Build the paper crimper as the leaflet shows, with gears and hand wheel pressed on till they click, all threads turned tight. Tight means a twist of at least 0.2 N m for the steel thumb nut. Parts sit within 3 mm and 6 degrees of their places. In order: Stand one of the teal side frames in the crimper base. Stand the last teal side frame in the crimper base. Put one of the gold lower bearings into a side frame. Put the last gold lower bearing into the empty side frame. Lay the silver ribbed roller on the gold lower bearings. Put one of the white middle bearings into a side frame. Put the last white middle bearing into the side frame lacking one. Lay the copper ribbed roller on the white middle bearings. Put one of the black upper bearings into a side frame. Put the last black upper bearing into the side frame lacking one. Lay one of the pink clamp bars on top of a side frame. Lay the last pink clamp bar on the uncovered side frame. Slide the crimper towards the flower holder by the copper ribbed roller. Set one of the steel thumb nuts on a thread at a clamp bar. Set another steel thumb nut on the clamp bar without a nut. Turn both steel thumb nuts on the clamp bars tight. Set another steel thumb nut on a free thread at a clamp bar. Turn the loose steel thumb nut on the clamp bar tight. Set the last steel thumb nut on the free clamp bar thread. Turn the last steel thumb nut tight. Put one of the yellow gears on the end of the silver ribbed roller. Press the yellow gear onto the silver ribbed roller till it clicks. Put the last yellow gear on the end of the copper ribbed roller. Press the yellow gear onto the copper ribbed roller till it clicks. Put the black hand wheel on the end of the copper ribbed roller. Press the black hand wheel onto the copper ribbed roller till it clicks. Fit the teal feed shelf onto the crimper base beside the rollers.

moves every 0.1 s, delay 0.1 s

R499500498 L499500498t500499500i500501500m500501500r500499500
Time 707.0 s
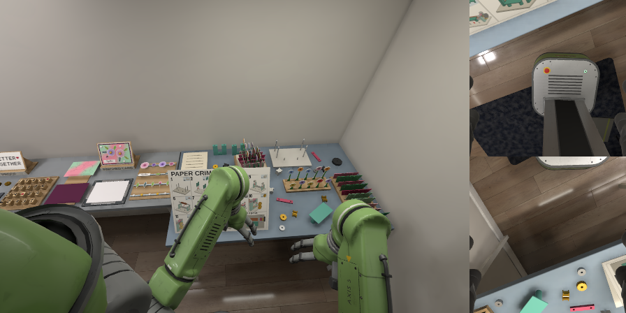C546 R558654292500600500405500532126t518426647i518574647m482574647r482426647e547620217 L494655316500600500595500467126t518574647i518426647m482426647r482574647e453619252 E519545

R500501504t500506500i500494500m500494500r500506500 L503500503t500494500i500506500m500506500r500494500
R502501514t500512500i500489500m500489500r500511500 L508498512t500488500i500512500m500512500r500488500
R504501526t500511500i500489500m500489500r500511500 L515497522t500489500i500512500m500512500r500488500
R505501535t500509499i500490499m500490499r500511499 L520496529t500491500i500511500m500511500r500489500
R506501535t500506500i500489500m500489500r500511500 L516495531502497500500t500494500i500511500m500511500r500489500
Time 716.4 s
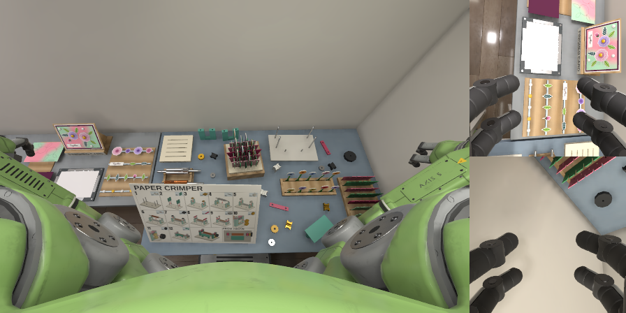C562 R635621307542587527424517563050t518467647i518533647m482533647r482467647e562617256 L359613302457587525496471596050t518533646i518467646m482467646r482533646e430614257 E500562

R487516506498495500500
R479529512496490500500t500505500i500495500m500495500r500505500
R473539516495486499500t500505500i500495500m500495500r500505500
R468547518492481500500t500501500i500498500m500498500r500502500
R466551518489477503500t500511497i500484496m500484496r500516496
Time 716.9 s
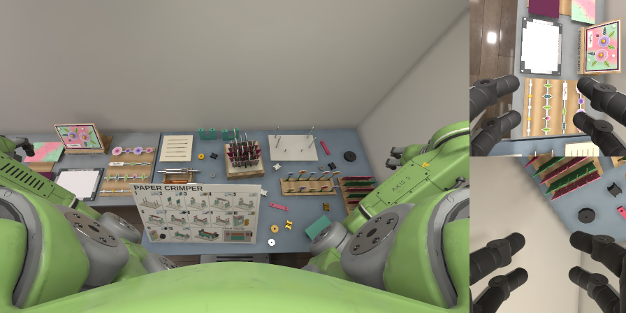C562 R623637314537589527413522544036t518474647i518526647m482526647r482474647e555624252 L359613302457587525496471596050t518533646i518467646m482467646r482533646e430614257 E500562

R463552516486473507500t500503500i500498500m500498500r500502500
R460550512483471511500t500510497i500487496m500487496r500513496
R459543507484474513500t500497501i500505501m500505501r500495501
R460536504487479513500i500504501m500504501r500496501
R465528502491484511500
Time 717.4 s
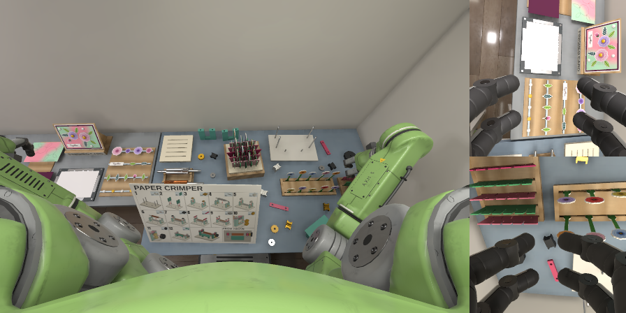C562 R602662320510599512401510495026t518479646i518520645m482520645r482480645e553625253 L359613302457587525496471596050t518533646i518467646m482467646r482533646e430614257 E500562

R472522500493489508500
R480516499496493506500
R487510499498495504500
R495504499
R499501499
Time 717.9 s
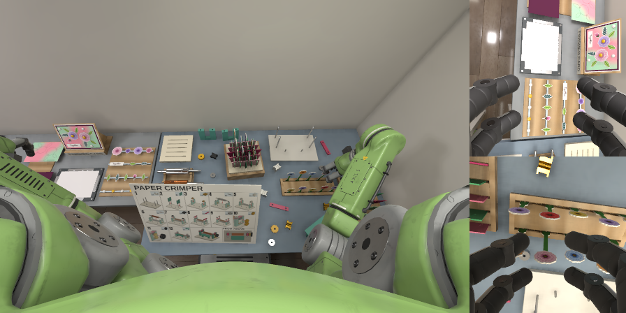C562 R592670320499600505402500482030t518477646i518523646m482523646r482477646e552625253 L360613302457587525496471596050t518533646i518467646m482467646r482533646e431614257 E500562

hold
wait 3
R501499500
R501498500
hold
hold
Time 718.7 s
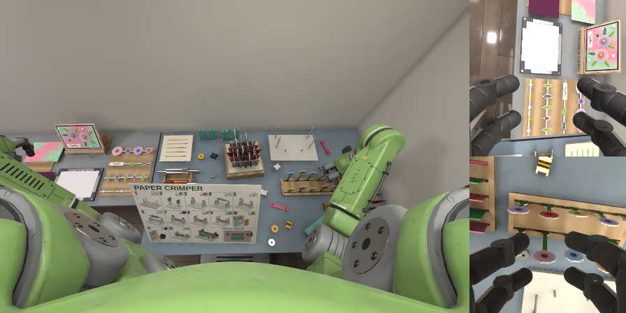C562 R592670320499600505402500482030t518477646i518523646m482523646r482477646e552625253 L359613302457587525496471596050t518533646i518467646m482467646r482533646e430614257 E500562

hold
B500499496
B500495483
B500490464
R502501500 B500486448
B499483439
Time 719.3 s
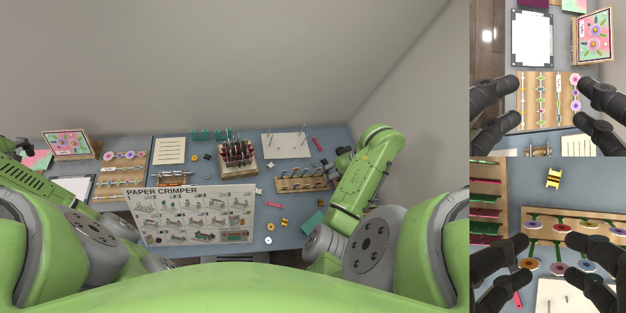C562 R593669320500600505402501482030t518477646i518523646m482523646r482477646e554625254 L360613302458587525496471596050t518533646i518467646m482467646r482533646e432614257 E500562

B499482436
B499483439
B500486448
B500490464
B500496482
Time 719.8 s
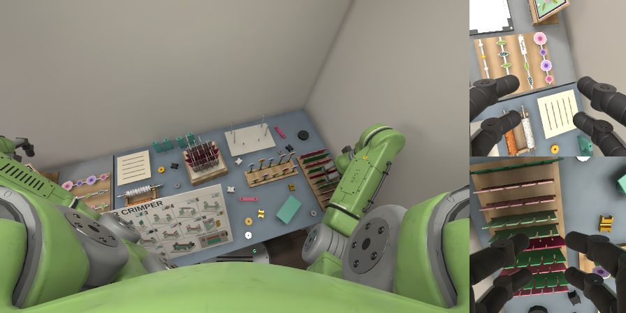C562 R591670320499600505402500482030t518477646i518523646m482523646r482477646e550625254 L359612302457587524496471596050t518533646i518467646m482467646r482533646e428614256 E500562

R497498499
hold
hold
hold
hold
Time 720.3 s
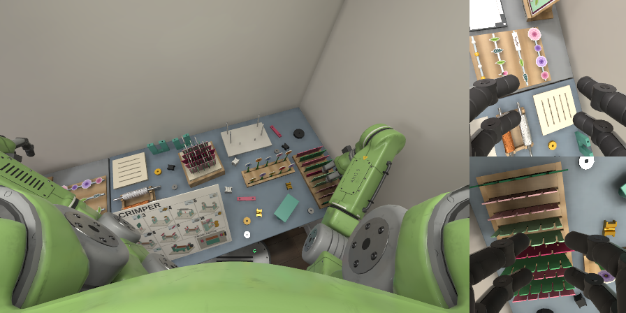C562 R592670320499600505402500482030t518477646i518523646m482523646r482477646e553625253 L360613302457587524496471596050t518533646i518467646m482467646r482533646e431614257 E500562

R497500503501493501500
R489499508502484502500
R479498515505472503500
R472498521507462503500
R470498522509455503500
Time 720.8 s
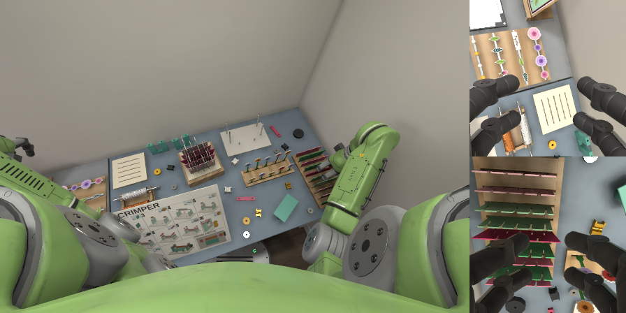C562 R585669325494599509412499453030t518477646i518523646m482523646r482477646e552624254 L359613302457587525496471596050t518533646i518467646m482467646r482533646e430614257 E500562

R471497520510452502500
R474497517510451500500
R476495515510451497500
R478494513509451495500
R479492512508451493500
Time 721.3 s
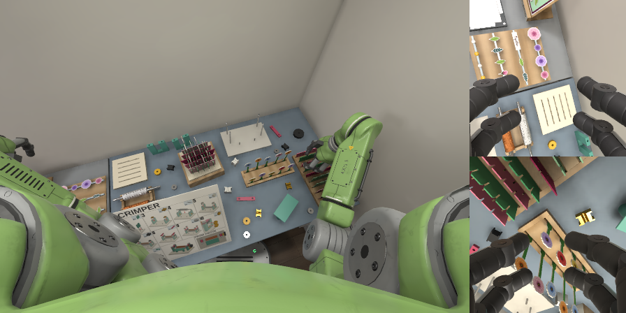C562 R571668335484598515480511403030t518477646i518523646m482523646r482477646e552623256 L359613302457587524496471596050t518533646i518467646m482467646r482533646e430614257 E500562

R479491511507451492500
R480490510506451490500
R481489510504451489500
R481488510503452489500
R482487509501455490500
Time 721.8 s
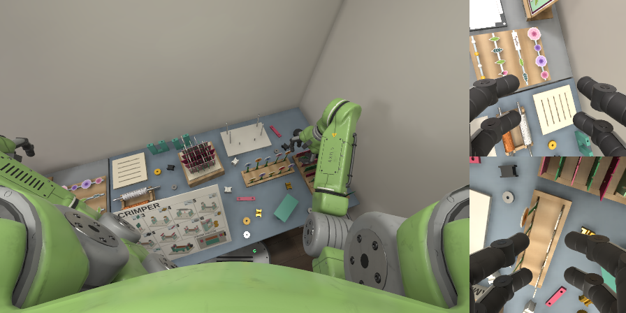C562 R559662342490599511572514432030t518477646i518523646m482523646r482477646e551617262 L360613302457587524496471596050t518533646i518467646m482467646r482533646e431614257 E500562

R483488509500459491500e496491515
R485489508499465493500e496495514
R488492506499472495500e497495512
R493494504499480496500
R496496502500487498500
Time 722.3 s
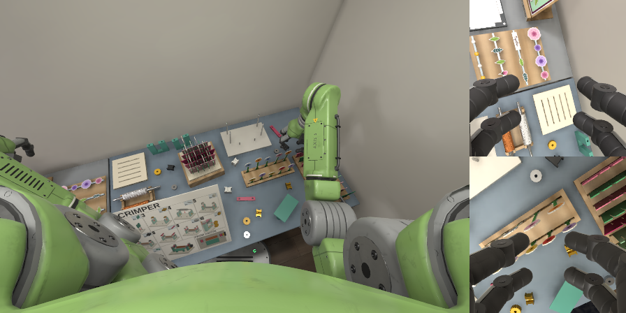C562 R552658346498600506599502484030t518477646i518523646m482523646r482477646e549613267 L360613302457587525496471596050t518533646i518467646m482467646r482533646e431614257 E500562

R498498500500493499500
R500499499500498500500
hold
R501500499
hold
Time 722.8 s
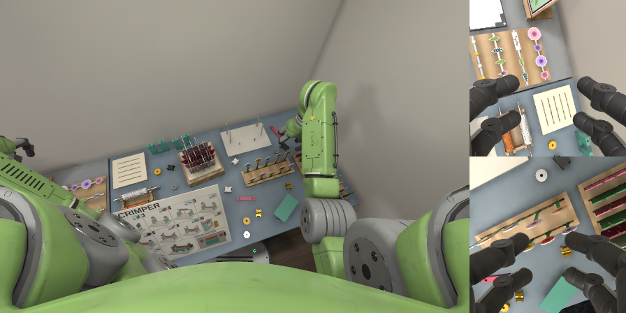C562 R551657346499600505599502490030t518477646i518523646m482523646r482477646e549612268 L360613302457587525496471596050t518533646i518467646m482467646r482533646e431614257 E500562

hold
B501497500
B504487500
B509472501
B513458501
B516449501
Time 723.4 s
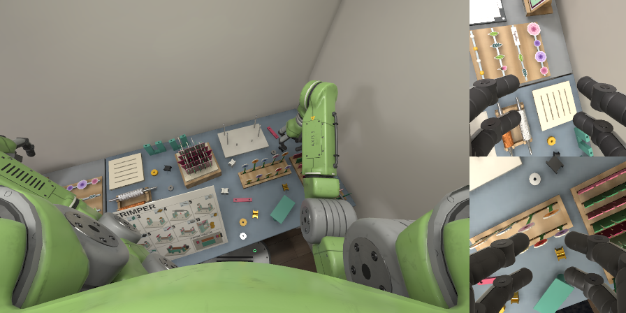C562 R554657347500600506599501490030t518477646i518523646m482523646r482477646e551613268 L361614302458587525496471596050t518533646i518467646m482467646r482533646e433614258 E500562

B517444500
B517445500
B515450501
B512461501
B508474500
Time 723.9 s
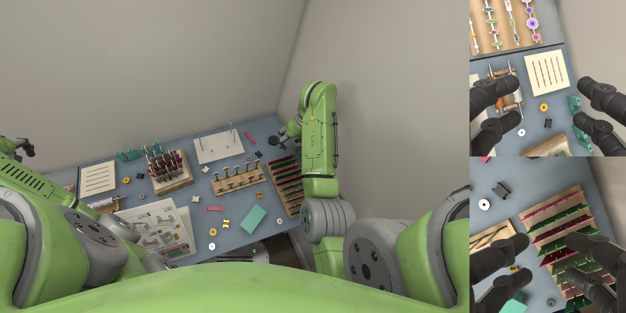C562 R550658346498600505599503490030t518477646i518523646m482523646r482477646e544612266 L359612301457587524496471596050t518533646i518467646m482467646r482533646e426614256 E500562

B503489500
hold
hold
hold
hold
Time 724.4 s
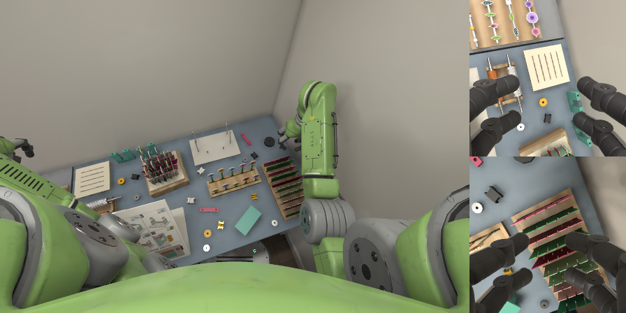C562 R552657346499600506599502490030t518477646i518523646m482523646r482477646e550613268 L360614302457587525496471596050t518533646i518467646m482467646r482533646e432614258 E500562

hold
hold
hold
hold
hold
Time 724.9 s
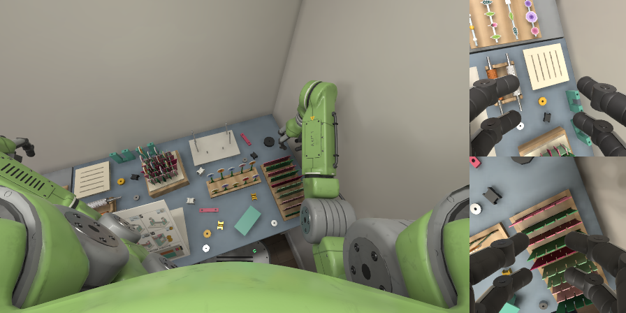C562 R551658346499600505599502490030t518477646i518523646m482523646r482477646e548612268 L359613302457587524496471596050t518533646i518467646m482467646r482533646e430614257 E500562

hold
L500506506501494497500t500506501i500494501m500494501r500506501
L501514514503487493500t500511501i500489501m500488501r500512501
L501527526504478489500t500516500i500484500m500484500r500516500e492503514
L499538536505470485500t500516500i500483500m500483500r500517500e490502520
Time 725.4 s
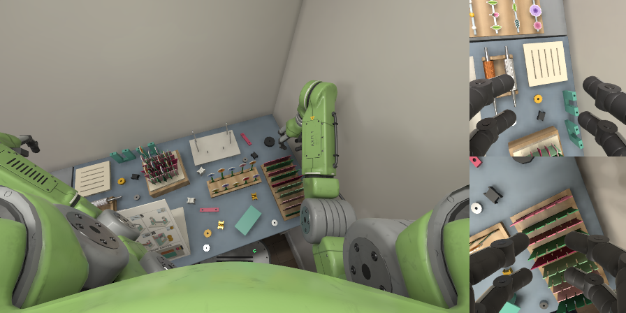C562 R551658347499600505599502490030t518477646i518523646m482523646r482477646e549613268 L359620308462590520476469592070t518544647i518457647m482457647r482543647e428615261 E500562

L499545543506463483500e487502526
L499548546506458483500t500506500
L501550546506455484500
L502551544506453484500
L504552542505452485500
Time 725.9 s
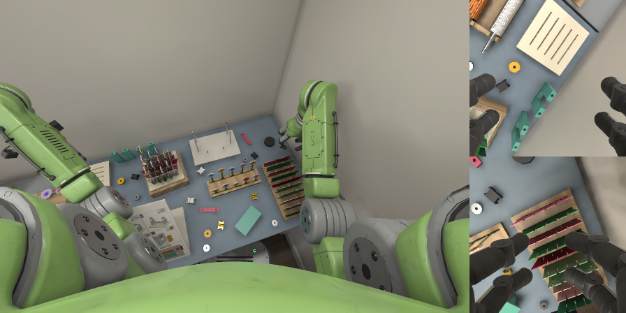C562 R552657346499600505599502490030t518477646i518523646m482523646r482477646e549612268 L360645331481598506413480544093t518555647i518446647m482446647r482554647e419618276 E500562

L506553540503453487500
L508551535502457489500
L508548530501462491500
L507541522501470493500
L506534514501479496500
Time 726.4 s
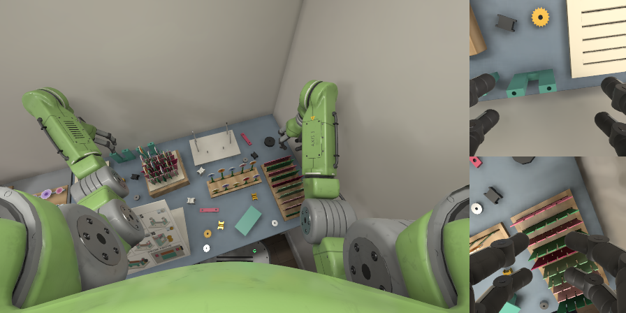C562 R552657346499600505599502490030t518477646i518523646m482523646r482477646e549612267 L363670347497600500403497478093t518555647i518446647m482445647r482554647e414620288 E500562

L505525506501489498500
L503516501
L502507499
L501502499
hold
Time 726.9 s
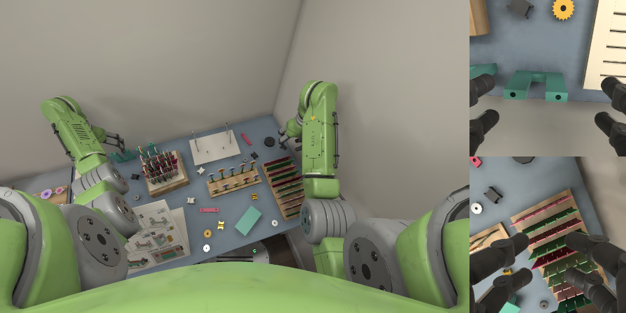C562 R552657346499600505599502490030t518477646i518523646m482523646r482477646e549612267 L365680350500600500407500464093t518555647i518446647m482445647r482554647e413621290 E500562

hold
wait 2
L502498498
L502497497
hold
hold
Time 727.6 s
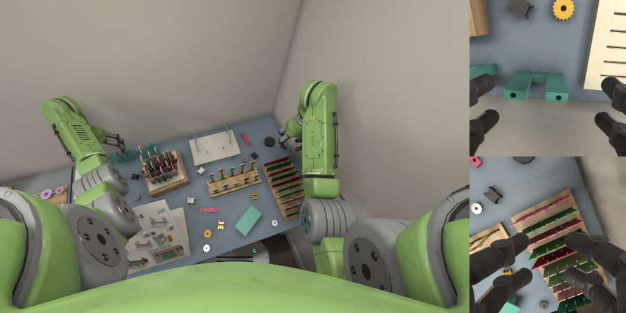C562 R552657346499600505599502490030t518477646i518523646m482523646r482477646e549612267 L365680350500600500407500464093t518555647i518446647m482445647r482554647e413621290 E500562

hold
L502504500500499500500
L504510501
L505512501
L504512501500499500500
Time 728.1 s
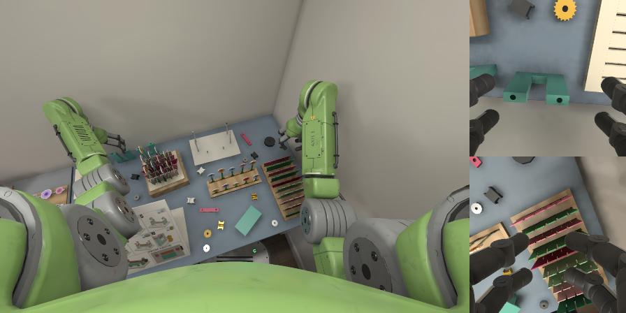C562 R552657346499600505599502490030t518477646i518523646m482523646r482477646e549612267 L365682350501600500407500464093t518555647i518446647m482445647r482554647e413622290 E500562

L504513501
L505513501500499500500
L504516501
L503520500
L503522500
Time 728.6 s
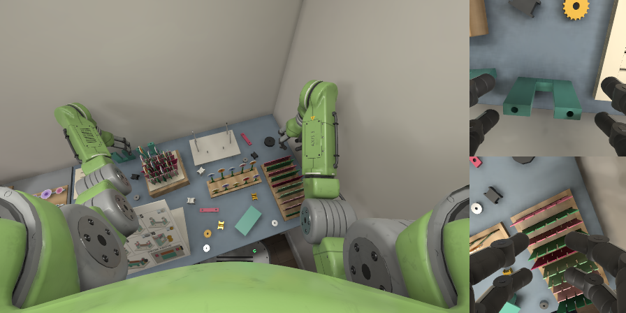C562 R552657346499600505599502490030t518477646i518523646m482523646r482477646e549612267 L367691352501600499407500462093t518555647i518446647m482445647r482554647e414622291 E500562

L504523500
L503519500
L503514500
L501506500
hold
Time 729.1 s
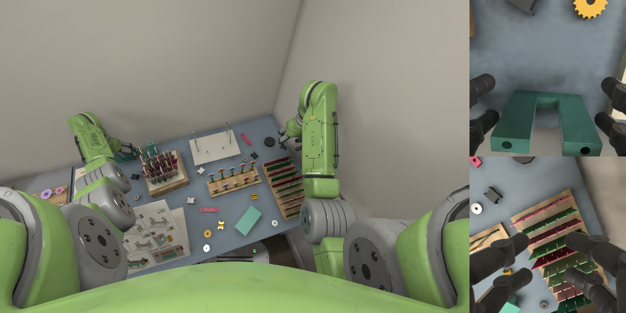C562 R552657346499600505599502490030t518477646i518523646m482523646r482477646e549612267 L368701352501600499407501462093t518555647i518446647m482445647r482554647e413622292 E500562

L501499498
hold
Lm500509500r500492500
hold
hold
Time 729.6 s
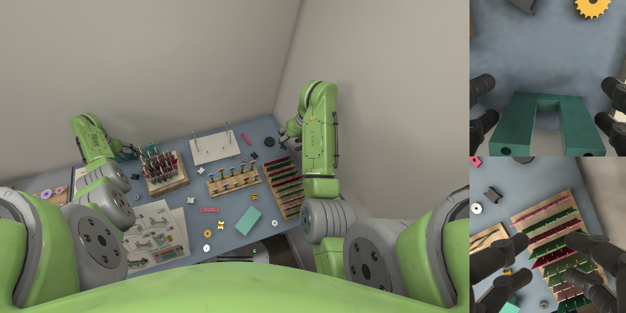C562 R552657346499600505599502490030t518477646i518523646m482523646r482477646e549612267 L368701352501600500407500462093t518555647i518446647m482449647r482551647e413622292 E500562

hold
Lm500503500r500495500
Lm500505499r500493499
Lm500507499r500491499
Lm500508499r500490499
Lm500509499r500490499
Lm500511499r500489499
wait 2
L500497499
L500496499
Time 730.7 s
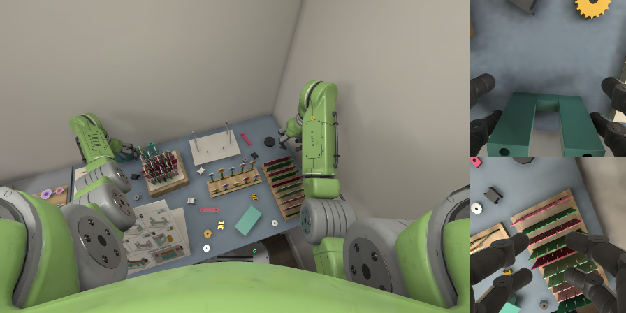C562 R552657346499600505599502490030t518477646i518523646m482523646r482477646e549612267 L368702352501600500407501462093t518555647i518446647m482453646r482546646e413622292 E500562

hold
L501497499
hold
hold
L501488498
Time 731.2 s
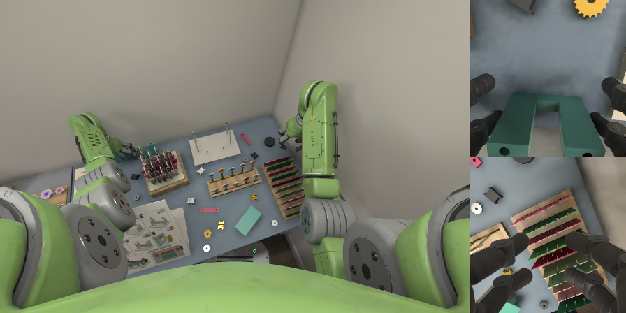C562 R552657346499600505599502490030t518477646i518523646m482523646r482477646e549612267 L368701352501600500407500462093t518555647i518446647m482453646r482546646e413622292 E500562

L500478498
L498470498
L498469496
L497481492500502501500
L497499488499504501500
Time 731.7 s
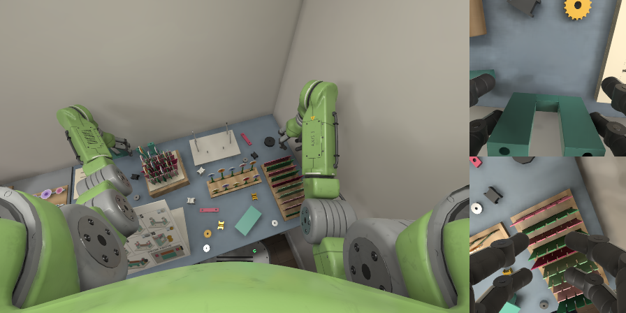C562 R552657346499600505599502490030t518477646i518523646m482523646r482477646e549612267 L367689351500600500407500463093t518555647i518446647m482453646r482546646e414623289 E500562

L500513484498506500500
L503519485499507499500
L505519489500505499500
L503514495
L502506498
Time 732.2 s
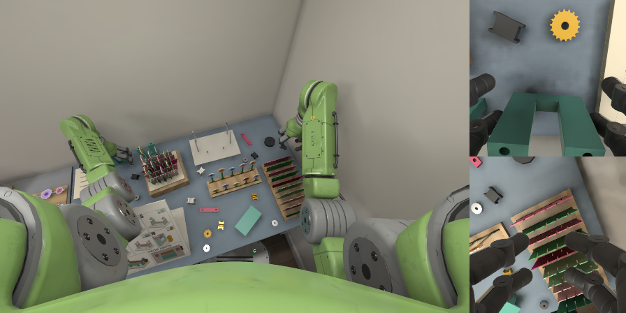C562 R552657346499600505599502490030t518477646i518523646m482523646r482477646e549612267 L367698345501600498404500472093t518555647i518446647m482453646r482546646e416626286 E500562

L501501499
hold
hold
L501501499
L501504499
L501505499
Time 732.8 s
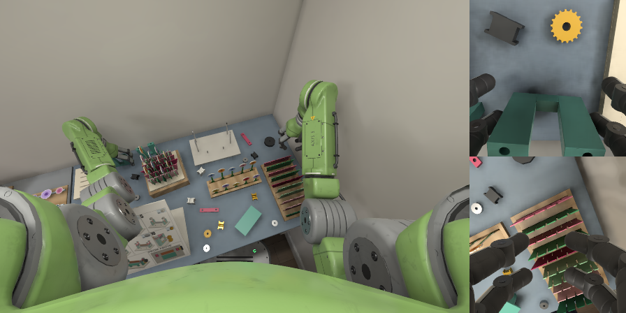C562 R552657346499600505599502490030t518477646i518523646m482523646r482477646e549612267 L367700345501600498404500471093t518555647i518446647m482453646r482546646e415626286 E500562

L501504499
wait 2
L501498499
hold
L501499499m500501501r500500501
Lm500501500r500500501
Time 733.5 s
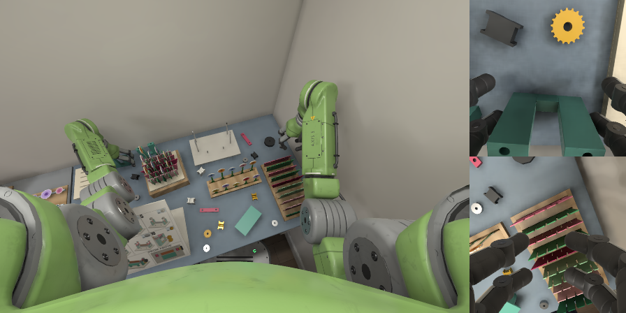C562 R552657346499600505599502490030t518477646i518523646m482523646r482477646e549612267 L367701345501600498404500471093t518555647i518446647m482453646r482546646e415626286 E500562

Lt500501500m500499500r500500499
Lt500502500i500498500r500500499
Lt500503500i500497500m500498500r500501500
Lt500503500i500496500m500498500r500502500
L501497499m500497500r500503500
L501490499t500499500i500499500m500494500r500506500
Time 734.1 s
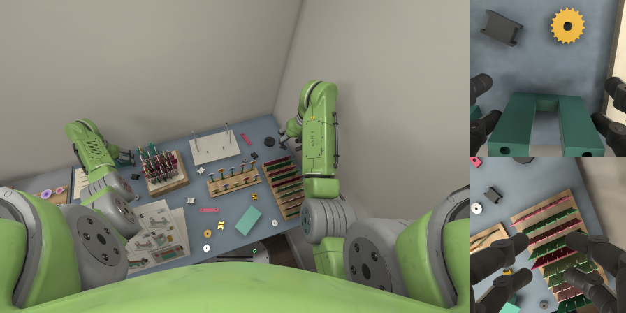C562 R552657346499600505599502490030t518477646i518523646m482523646r482477646e549612267 L367701345501600499404500471100t518558647i518443647m482450646r482549646e415626287 E500562

L501481499500499500500t500498500i500502500
L503472498500493498500t500497500i500503500
L506467498500484496500m500499500
L510470499500472492500
L513476502499463488500
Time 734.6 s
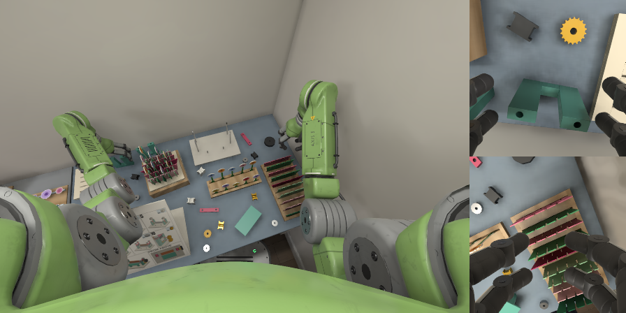C562 R552657346499600505599502490030t518477646i518523646m482523646r482477646e549612267 L369689345505600499410504456095t518556647i518444647m482445646r482555646e415626285 E500562

L515482507497458486500
L516487512495456487500
L519491516494455489500
L522493519493456491500
L525493521493457494500
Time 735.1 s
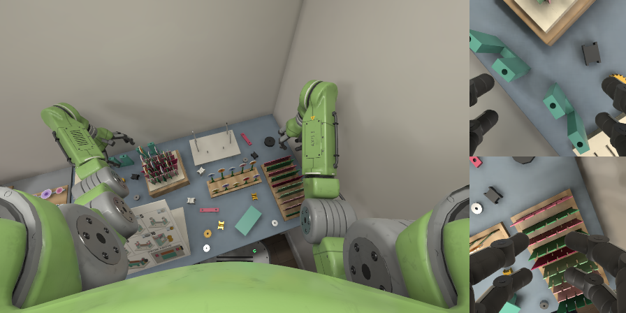C562 R552657346499600505599502490030t518477646i518523646m482523646r482477646e549612267 L378682351524597505470512405095t518555647i518445647m482445646r482555646e412623288 E500562

L527495522493459496500
L528497521494464498500
L527499517495470500500
L521503511497477500500
L515505506498484500500
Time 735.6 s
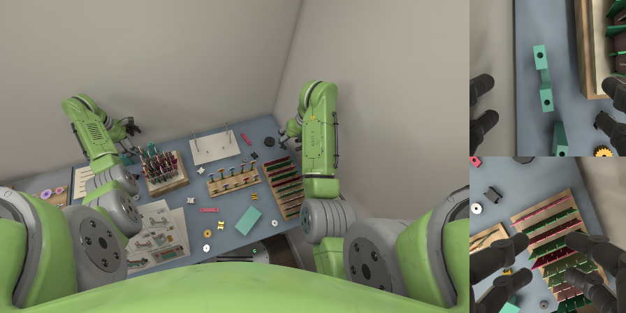C562 R551657346499600505599502490030t518477646i518523646m482523646r482477646e549612267 L391681362524597510534501406094t518555647i518445647m482445646r482555646e418624291 E500562

L507508503499492500500
L502510501i500497499
L500507500i500496499
Li500495498
L500500500500500500500i500494498
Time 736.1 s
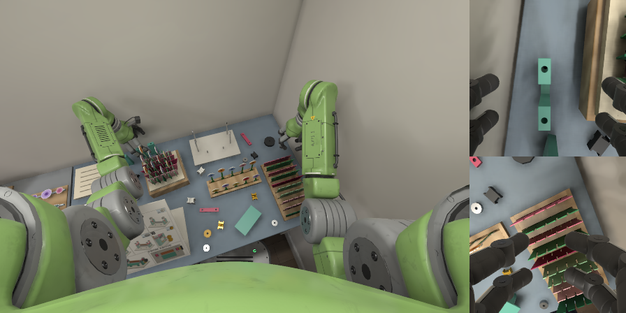C562 R551657346499600505599502490030t518477646i518523646m482523646r482477646e549612268 L394685363523597511544500410090t518555647i518449647m482445646r482555646e420626291 E500562

Li500493498
Lt500497499i500500499m500504500r500496500
Lt500491500i500507500m500509501r500491501
Lt500488499i500512500m500513500r500487500
L500499499t500490500i500513500m500513500r500487500
